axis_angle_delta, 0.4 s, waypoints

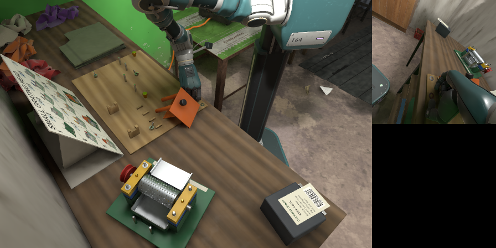R 80 -360 815, 1 0 -100, 98 21 1, 14, tips 18 26 107, 18 68 108, 7 43 74, -10 40 66, -22 39 60. Base. Camera 838 -439 1556, -64 4 -77, 8 100 -2

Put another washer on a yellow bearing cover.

position: 0.0 -0.1 -1.1; gripper: 1.4; thumb: 0.0 0.0 0.0; middle: 0.0 0.0 0.0; ring: 0.0 0.0 0.0; little: 0.0 0.0 0.0
base: 0.0 0.0 0.0
